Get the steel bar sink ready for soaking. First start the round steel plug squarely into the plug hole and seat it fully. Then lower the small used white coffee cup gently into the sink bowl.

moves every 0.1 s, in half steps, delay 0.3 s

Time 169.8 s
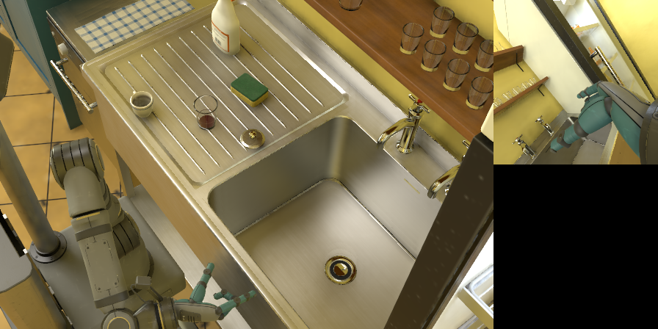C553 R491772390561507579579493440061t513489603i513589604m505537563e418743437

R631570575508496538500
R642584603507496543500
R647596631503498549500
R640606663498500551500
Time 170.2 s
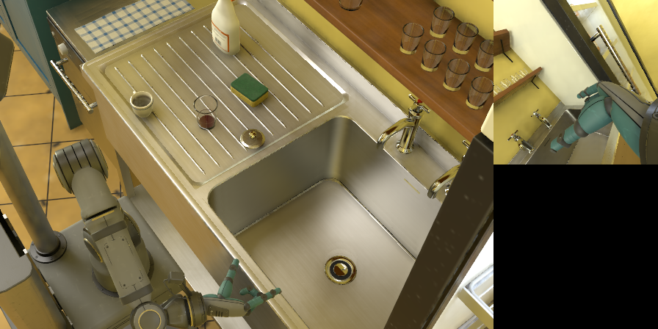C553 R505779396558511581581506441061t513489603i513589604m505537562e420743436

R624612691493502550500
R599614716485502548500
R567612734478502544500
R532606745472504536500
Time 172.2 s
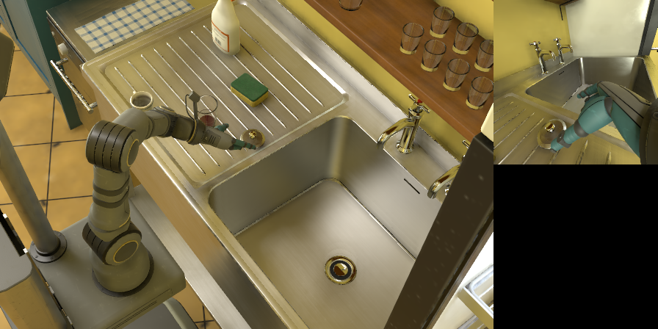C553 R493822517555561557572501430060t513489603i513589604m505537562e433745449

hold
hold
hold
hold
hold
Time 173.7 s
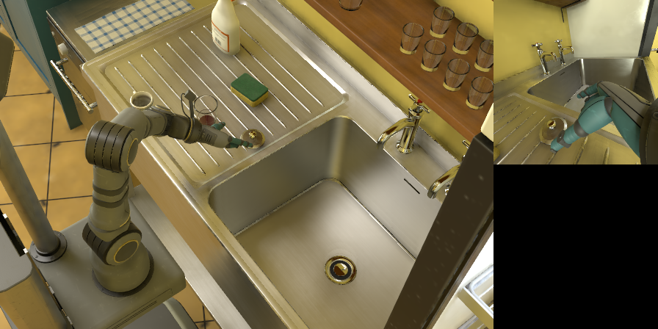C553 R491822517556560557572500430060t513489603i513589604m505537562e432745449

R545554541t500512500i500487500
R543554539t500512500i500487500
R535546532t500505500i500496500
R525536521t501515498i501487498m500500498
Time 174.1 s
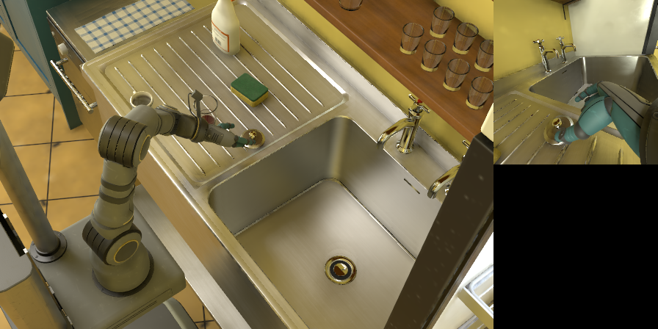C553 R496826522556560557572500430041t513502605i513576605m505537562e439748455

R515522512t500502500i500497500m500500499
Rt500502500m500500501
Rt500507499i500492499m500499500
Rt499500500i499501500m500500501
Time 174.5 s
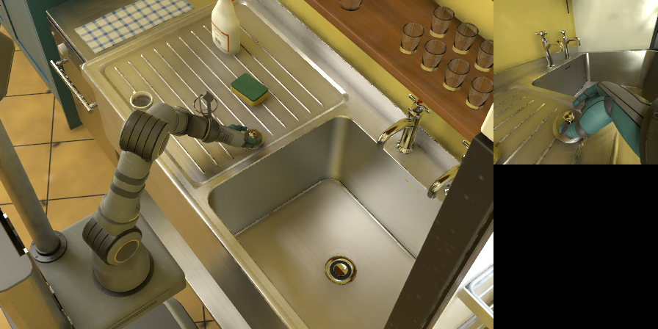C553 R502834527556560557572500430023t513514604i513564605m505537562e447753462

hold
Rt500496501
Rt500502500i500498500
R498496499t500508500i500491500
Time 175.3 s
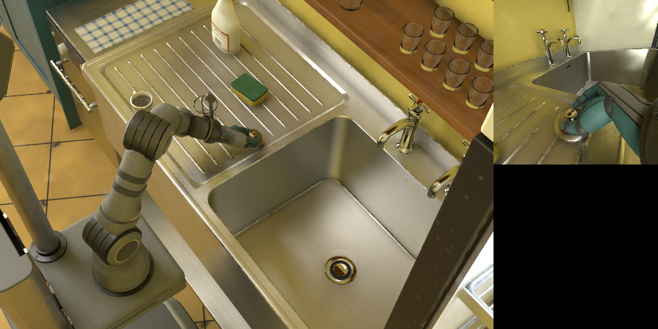C553 R503836528556560557572500430015t513520604i513558605m505537562e448754464

Rt501510497i501491497
Rm500500497
Rt501510498i502491498m500500497
hold
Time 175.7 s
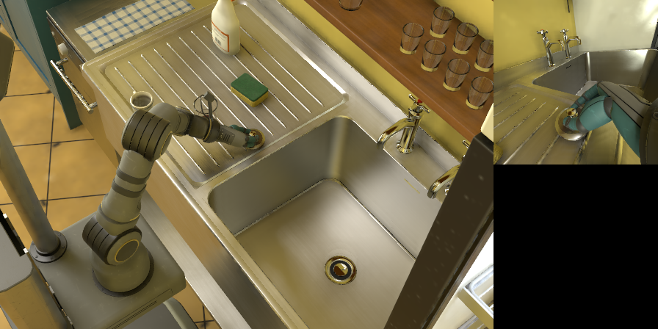C553 R502835528556560557572500430008t513525604i513553605m505537561e447754463

Rt501505499i501495499m500500497
Rt501502499i500497499
Rm500500498
Rt500503499
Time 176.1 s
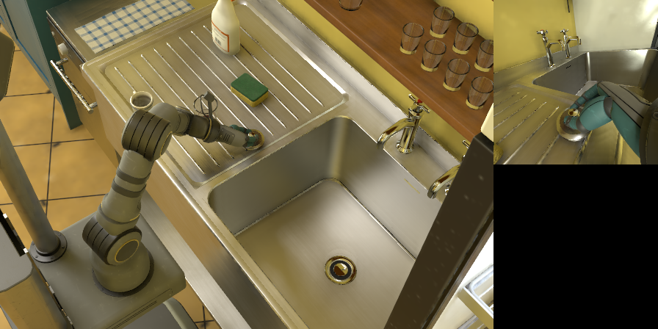C553 R502835528556560557572500430005t513527604i514552605m505537558e447754463

Rt500504499
R503496497
R510482486500502500500
R522466473500504500500
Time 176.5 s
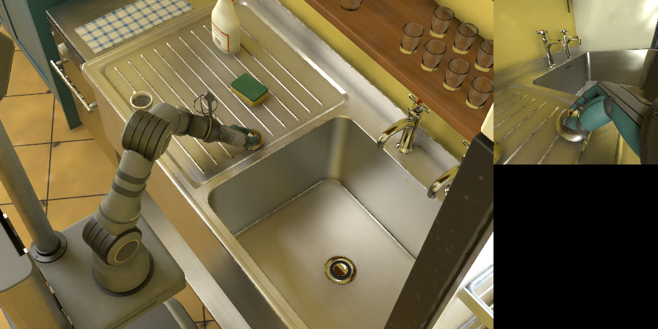C553 R502835528556560557572500430006t513525604i513552605m505537555e447754463

R542446453500508500500
R559436435500512500500
R575438417500514500500
R584448405500516500500t501505499i500496499m500500501
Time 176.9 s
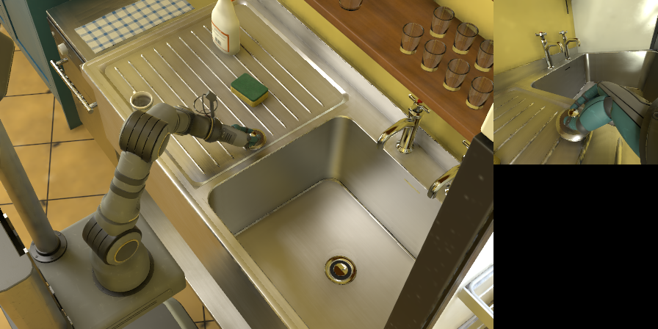C553 R504832526556560557571500430006t513526604i513552605m505537555e446753461

R590464398500516500500t501506499i500495499
R595482395500516500500t501507498i501494498m500501499
R597504396500516500500i501492498
R598524398500516500500t501506499i501493498m500501498
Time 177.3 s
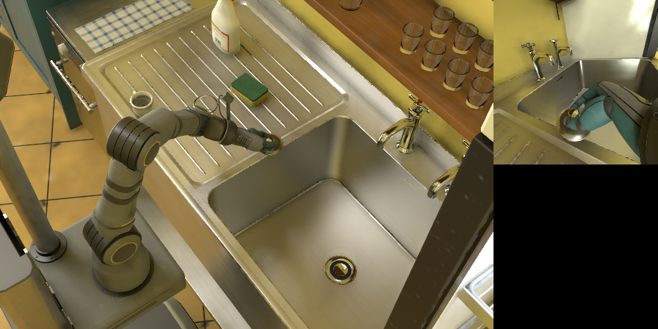C553 R516823513560560552566500425006t513526604i513553605m505537556e442748453

R596550408500518500500t500503500i500496499
R591572417500518500500t501503500m500500501
R585590426500516500500t501505499m500499501
R579600430500514500500t501507498i501494498
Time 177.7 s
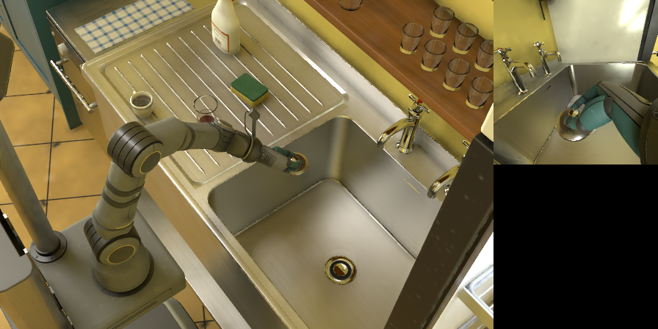C553 R531823497565560547559500419006t513526604i513552605m505538554e444748449

R575604431500514500500t501508498i501493498m500500499
R573606431500516500500t501508498i501492498
R571606430500516500500t501509497
R568608432500516500500t501510497i502491497m500500499
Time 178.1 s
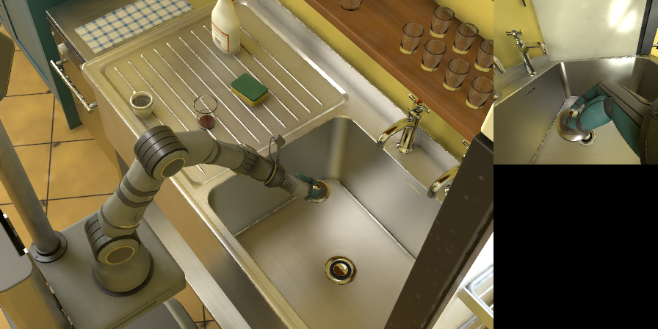C553 R545837485568560541551500414006t513526604i513552605m506537555e455754452

R563614436500514500500i502490497
R557620443500512500500
R546628453500512500500
R535634462501510498500
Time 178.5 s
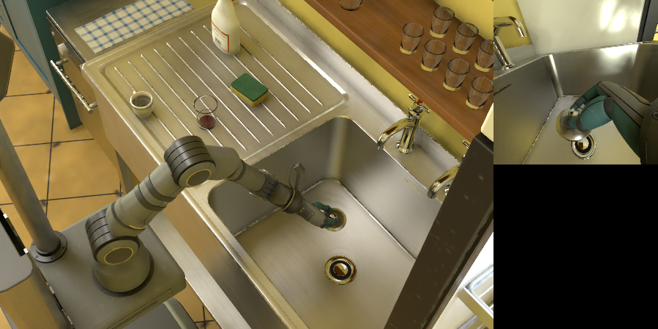C553 R557854474572560535544500410005t513527604i513552605m506537553e469765454

R526636472501510498500
R518634480500508500500
R509616488500506500500
R504594495
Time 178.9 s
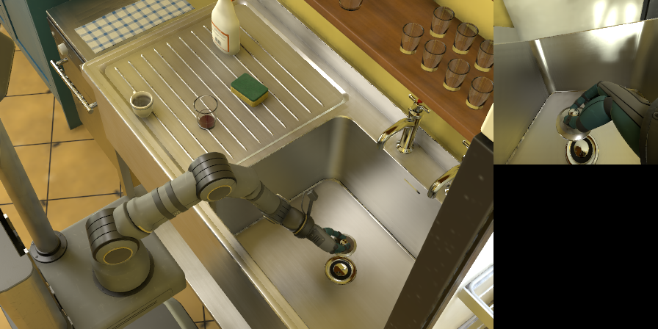C553 R564875467574560530538500407005t513527604i514552605m506537553e480781456

R501560498
Rt501508498i501491497
Rt500505499i500495499
Rt500504499i500496499m500500501
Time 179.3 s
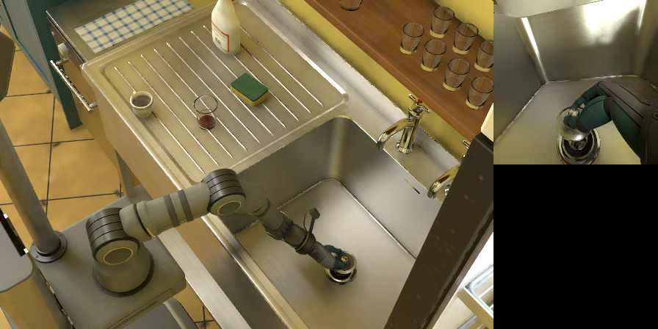C553 R566893465575560528535500406005t513527604i514552605m506537553e485798458

Rm500500502
hold
Rm500500502
hold
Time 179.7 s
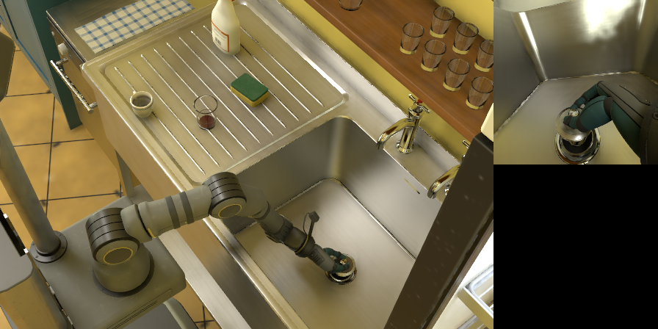C553 R566896465575560528535500406006t513526604i513552605m506537554e485802458

hold
R498498499
hold
hold
R500500500
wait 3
R497516503
R494532507
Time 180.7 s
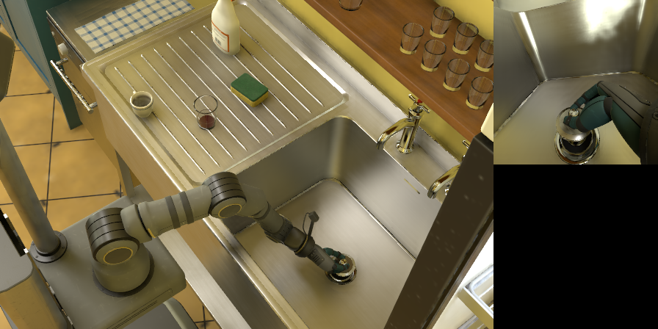C553 R566896465575560528535500406006t513526604i513553605m506537556e485802458

R494544507
R496544505
R497538503
R499530502
R499518502
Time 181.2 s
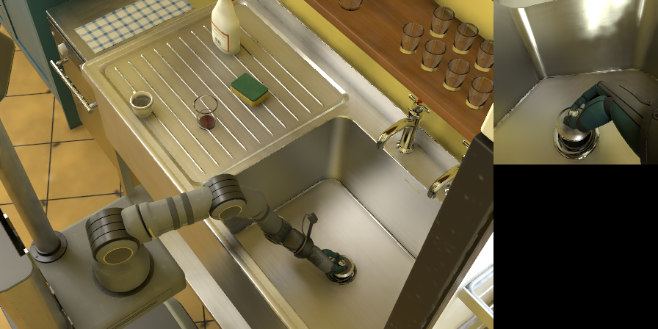C553 R565900465575560528535500406006t513526604i513553605m506537556e485806459

hold
hold
hold
Rt500503499i500496499
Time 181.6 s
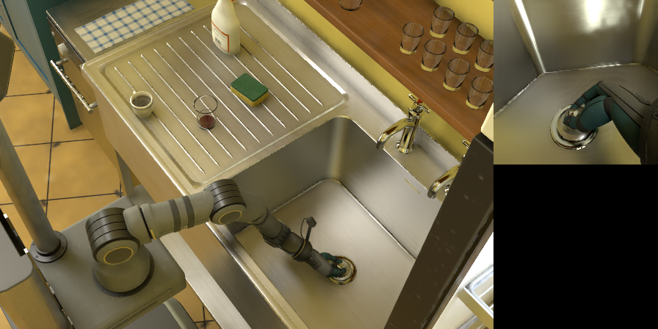C553 R565905466575560528535500406006t513526604i513552605m506537556e485811459

R500500500t500501500i500499500
R500498500t500499500i500501500
R500496500t500499500i500501500
Rt500498500i500502500
R500492500t500497500i500502500
R498474499t500494500i500506500m500500501
R498452499t500489500i500511500m500500502
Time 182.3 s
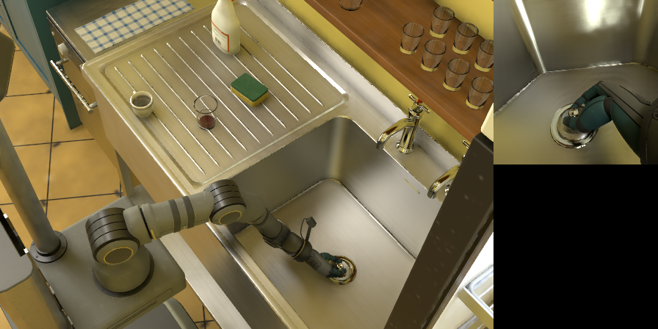C553 R565905466575560528535500406008t513525604i513554606m506537556e485811459

R495422503t500485500i500515500m500501503
R490398506500498500500t500482500i500517500m500500504
R479378509500496500500t500483500i500516500m500499504
R469368514500494500500
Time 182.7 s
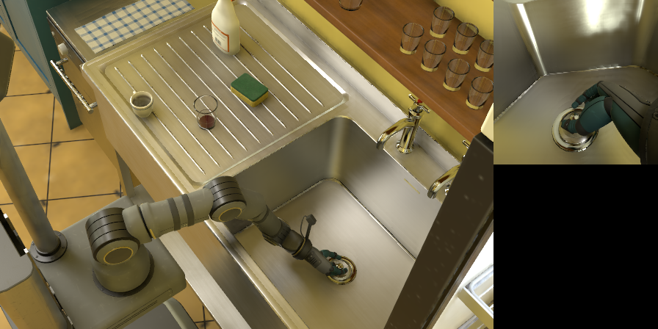C553 R565900466575560528535500406020t513517604i513562606m506537557e485808459

R457364519500492500500
R448366525500490500500m500500501
R438372531500488500500
R430376535500486500500
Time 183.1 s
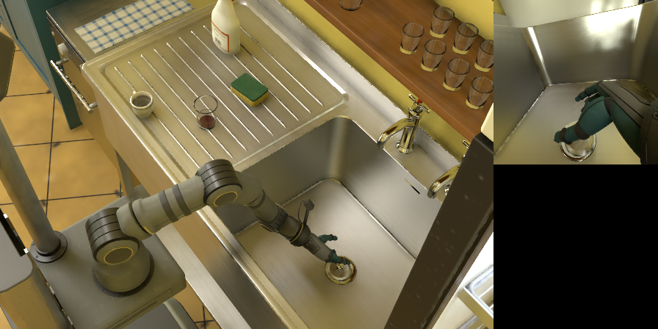C553 R561882468574560530537500407047t513499605i513580606m506536561e483790458

R424382542500484500500
R423384547500482500500
R424388558500480500500
R430390568500480500500
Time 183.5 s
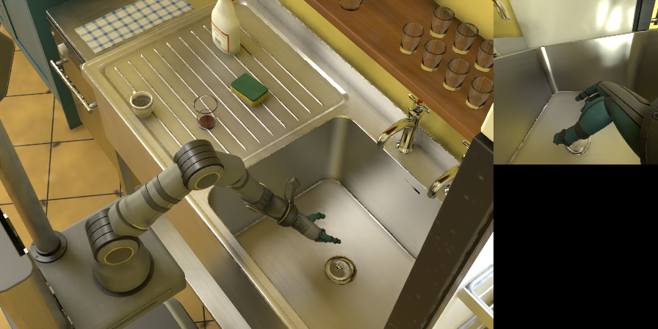C553 R552861473572560535543500410048t513498604i513581606m506537562e473771456

R439394581501480498500
R448400592501480498500
R457406602500480500500
R467410613500480500500
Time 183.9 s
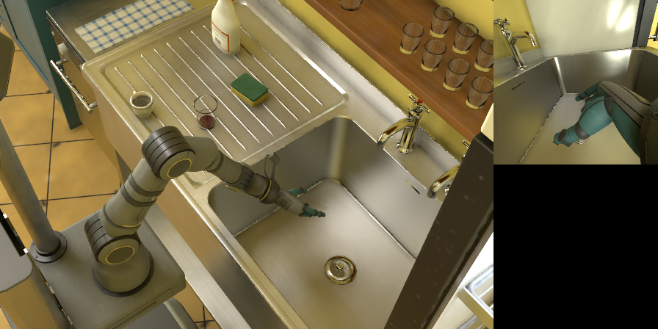C553 R539843482568560542552500415048t513498604i513581606m506537562e459756453

R477416620500480500500
R480422625500480500500
R472428625500480500500
R457434621501478498500
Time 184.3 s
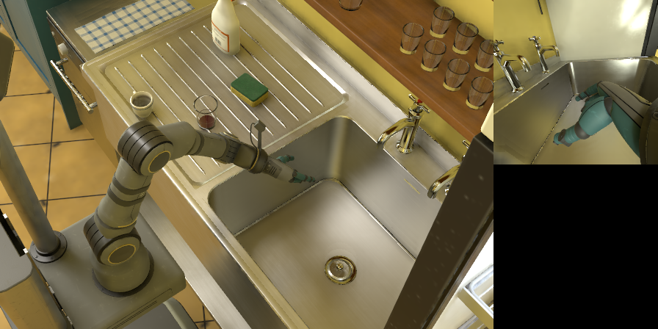C553 R532828499564559549561500421048t513498604i513581606m506537562e448750452

R431442608502476499500
R409450591502476499500
R387460571502476501500
R373468556500476500500
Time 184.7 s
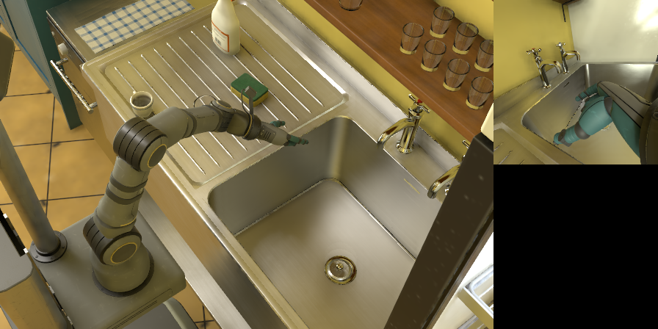C553 R527817518558559556570500428048t513498604i513581606m506537562e445750454

R365476540500476500500
R360482528500478500500
R356488517500478500500
R354492510500480500500
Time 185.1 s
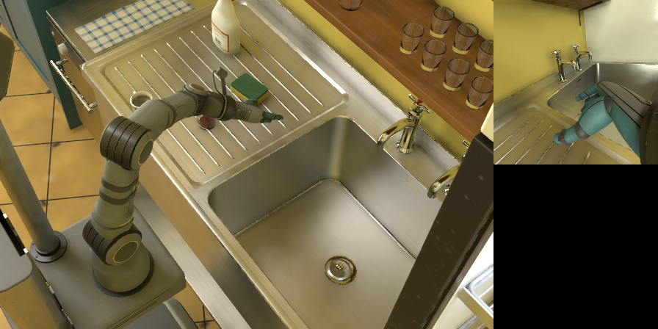C553 R509810530550559563578500438048t513498604i513581606m506537562e439747453

R354496504500480500500
R355498500502482501500
R355500498502482501500
R354502495500482500500
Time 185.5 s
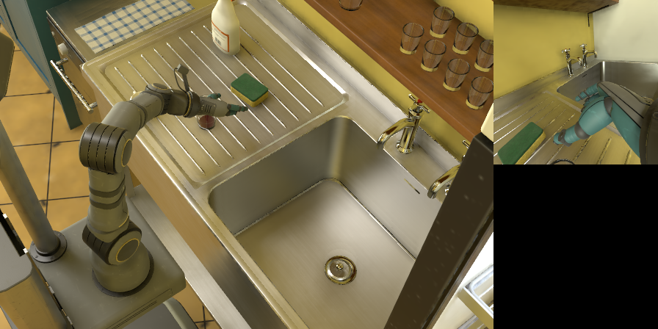C553 R485808534543558569585500448048t513498604i513581606m506537562e430745448

R354502495500482500500
R354504495500482500500
R355508498500480500500
R357512500500480500500
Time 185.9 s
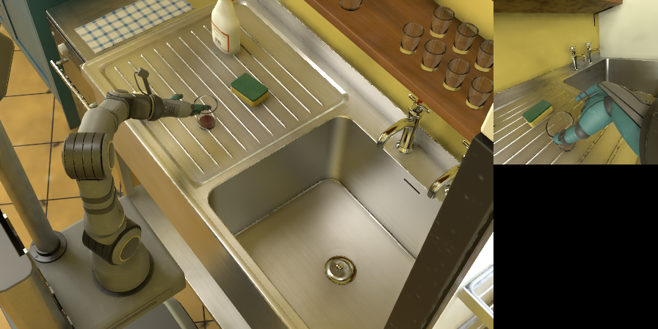C553 R461808533536558574590500457048t513498604i513581606m506537562e423743442

R360518505500480500500
R371526510499480502500
R408534518499484502500
R448538525499486502500
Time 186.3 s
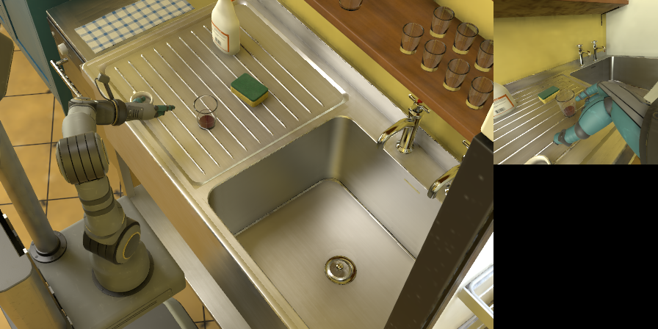C553 R438810533528557577594499466048t513498604i513581606m506537562e420743441

R480530521
hold
R501506504502498501500
hold
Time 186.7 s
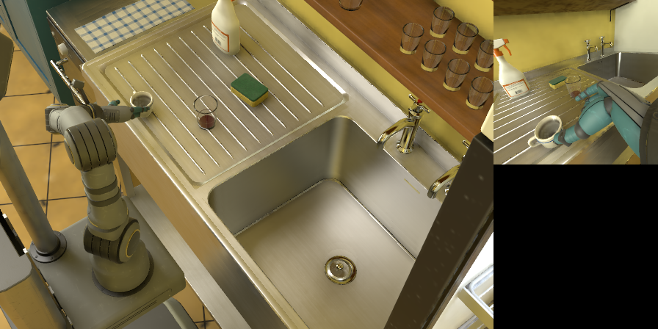C553 R423815536521558579597500475048t513498604i513581606m506537562e422745450

hold
R502500499
hold
Rt500499500i501501500m499500504
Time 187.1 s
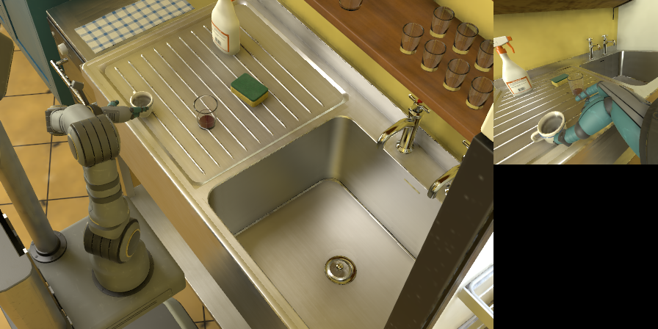C553 R422816537520557580597500476048t513498604i513581606m506537562e423745453

Rt500497500i502504500m499501518
Rt500494499i504507499m498519535
Rt500493499i504506499m498546537
Ri503504499m499545524
Rm500535507
Rm500517500
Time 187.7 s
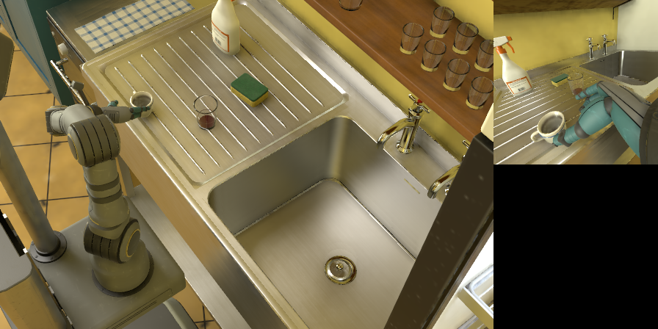C553 R422816537520557580597500476054t513495604i515585605m504538582e423745453

hold
R503502503t500502501i500497501m500499500
R506510514i500498501m500498500e515508527
R512522530t500506502i500496501m500497500
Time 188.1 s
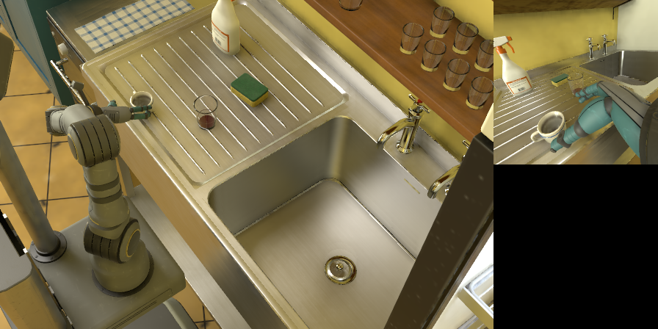C553 R422816537520557580597500476080t513490603i518589604m503587605e423745453

R517536544t500501500i500499500m501500500
R521548553t500504501i500498501m500498500
R518556557t499500500i500502499m500499500
R516556554t500503501
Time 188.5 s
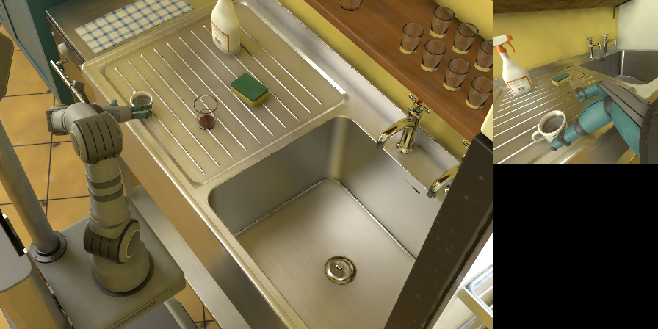C553 R423818539520557580597500476080t513492604i518586605m503587605e425746456

R515548544t500499500
R512538530
R508524517
hold
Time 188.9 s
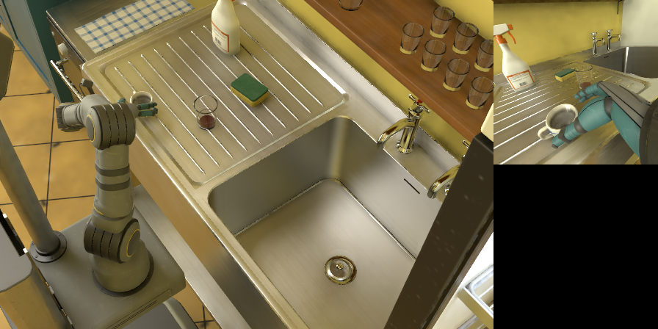C553 R425826548520557579597500476078t512495605i518584606m503585605e429752468

hold
hold
hold
hold
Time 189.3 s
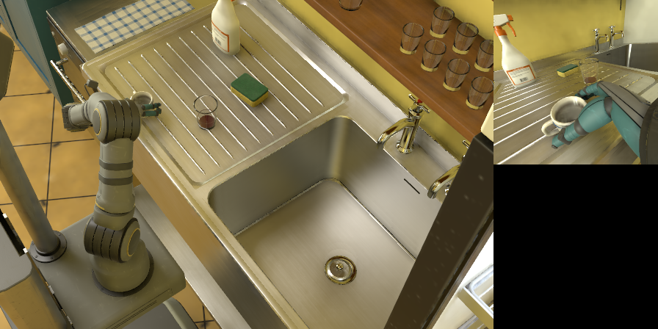C553 R426831552520557580597500476079t513494605i518585605m503585605e430756474

R502498499
R504498499
hold
hold
R502498499
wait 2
R502498501t500505500i500493500m500494500
Rt500511500i500488500m500489500
Rt500511500i500488500m500488500
Rt500510500i500489500m500488500
